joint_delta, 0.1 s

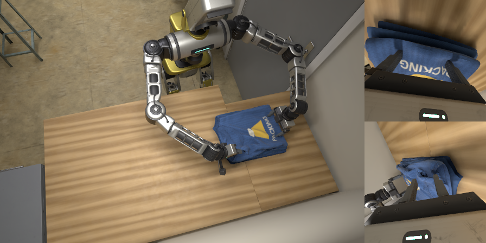R joints 85 21 -95 60 -52 52 30, 587 -3 114, 10 70 -71, -9 -70 -71, 41. L joints 78 49 -83 78 -88 83 110, 513 278 62, -2 -17 -98, 99 -13 0, 109. Torso joints 375. Base. Camera 748 -375 1223, -34 16 -93, 36 93 3

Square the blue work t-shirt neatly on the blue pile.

R490490507486505497490500 L496499498497499496497500 B500500500
